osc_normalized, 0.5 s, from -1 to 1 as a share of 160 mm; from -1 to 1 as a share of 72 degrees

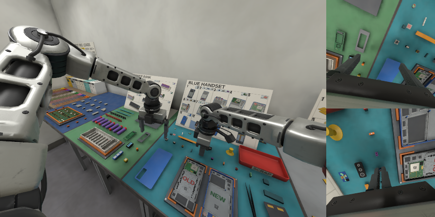R 508 69 20, 0 0 -100, -100 0 0, 7. L 449 289 85, 0 0 -100, 15 -99 0, 110. Base. Camera 119 46 421, 77 45 -46, 50 -87 0

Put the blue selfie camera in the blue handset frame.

[-0.231, -0.201, 0.169, 0.001, 0.004, -0.002, 1.00, 0.000, 0.000, 0.000, 0.000, 0.000, 0.000, -1.00, 0.000, 0.000, 0.000]
